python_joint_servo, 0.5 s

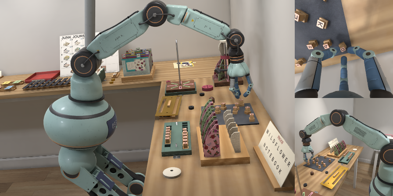R joints -3 46 64 1 57 -44, 630 43 61, 6 2 -100, 68 73 6, 22, tips 0 -20 147, 16 10 147, -16 10 147. Torso joints 228. Base. Camera 525 -1549 604, -18 93 -31, 98 16 -11
arm.servo_j([-0.058, 0.804, 1.114, 0.014, 0.991, -0.768])
arm.gripper.move(0.022)
arm.move_thumb(0.000, -0.020, 0.147)
arm.move_index(0.016, 0.010, 0.147)
arm.move_middle(-0.016, 0.010, 0.147)
torso.move(0.228)
base.move(0.000, 0.000, 0.000)

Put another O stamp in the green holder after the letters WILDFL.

arm.servo_j([-0.058, 0.825, 1.128, 0.016, 0.952, -0.771])
arm.move_index(0.017, 0.010, 0.147)
arm.move_middle(-0.017, 0.010, 0.147)
